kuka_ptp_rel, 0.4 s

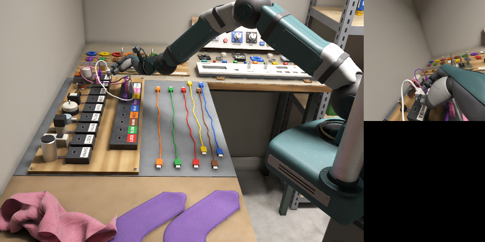R joints -22 56 79 -25 70, 788 336 114, 42 78 -47, 89 -45 5, 5, tips 16 33 124, 16 61 125, 7 45 62. Torso joints 626. Base. Camera -361 788 608, 72 -49 -49, -53 -85 6

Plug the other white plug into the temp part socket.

PTP_REL {A1 -0.84, A2 5.03, A3 -6.00, A4 1.27, A5 -0.77}
GRIP(0.0)
